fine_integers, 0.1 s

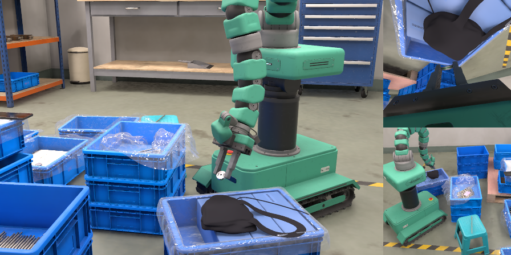R 504 301 345, 50 14 -86, -31 95 -3, 28. Camera 1197 1221 812, -52 -81 -28, -84 54 0
50370,30076,34504,-4123,25661,792,2803

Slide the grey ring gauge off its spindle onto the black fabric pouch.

50424,32934,29763,-4134,25566,1099,0
